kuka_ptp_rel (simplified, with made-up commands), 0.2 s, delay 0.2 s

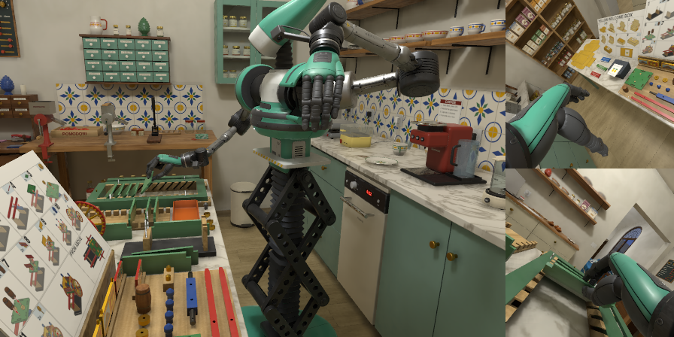R joints -13 57 -29 120 -51 -52 100, 448 -289 951, 66 -15 -73, 73 -12 68, 2, tips 15 37 124, 24 54 125, 6 54 125, -10 42 56, -22 42 51. L joints 76 132 -51 123 85 -83 52, 235 568 1279, 1 0 -100, -57 -82 -1, 96, tips 15 12 123, 21 -106 124, 4 -106 125, -13 -107 122, -28 -104 102. Torso joints 381. Base. Camera 613 1180 1366, -37 -89 -25, -92 38 2

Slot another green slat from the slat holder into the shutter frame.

R: PTP_REL {A1 0.41, A2 -1.16, A3 -0.65, A4 -0.94, A5 -1.06, A6 -0.28, A7 -0.59}
R: GRIP(0.0)
